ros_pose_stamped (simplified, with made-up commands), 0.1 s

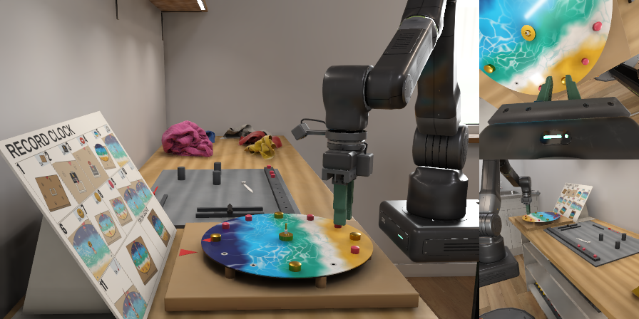R 405 377 92, 0 0 -100, -50 -87 -1, 26. Base. Camera 607 1142 344, -2 -98 -19, -100 3 0
pose: {position: {x: 0.4054, y: 0.3765, z: 0.0920}, orientation: {x: -0.966, y: 0.260, z: 0.000, w: 0.003}}
gripper: {position: 0.0255}
base: {forward: 0.0000, left: 0.0000, turn_left: 0.000}

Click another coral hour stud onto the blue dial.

pose: {position: {x: 0.4116, y: 0.3175, z: 0.0913}, orientation: {x: -0.966, y: 0.260, z: -0.001, w: 0.001}}
base: {forward: 0.0001, left: -0.0001, turn_left: 0.000}
